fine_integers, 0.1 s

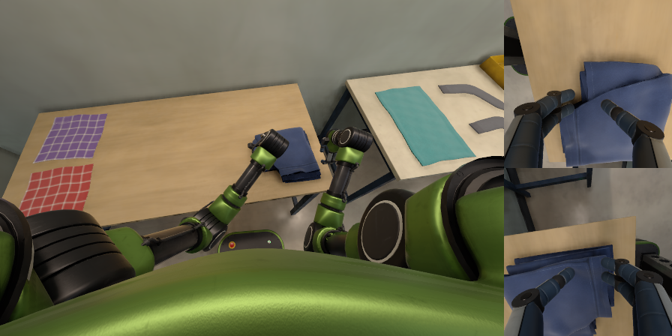R 467 -362 943, -1 0 -100, -100 -3 1, 38, tips 0 -28 146, 12 27 146, -12 26 147. L 475 -104 942, 0 0 -100, 100 -4 0, 38, tips 0 28 146, 12 -27 147, -12 -27 147. Base. Camera 94 -7 1661, 42 -3 -91, -8 -100 0
46713,-36219,94338,22529,-21867,-85,3756,0,-2800,14572,1151,2694,14646,-1152,2636,14651,47528,-10357,94222,22601,21791,-11,3762,0,2765,14563,1152,-2713,14698,-1152,-2700,14695,0,0,0

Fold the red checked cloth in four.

46680,-36205,94349,22527,-21867,-81,3797,0,-2834,14579,1152,2735,14654,-1152,2670,14660,47507,-10358,94250,22598,21786,-9,3765,0,2794,14568,1151,-2701,14705,-1152,-2688,14702,-3,108,0
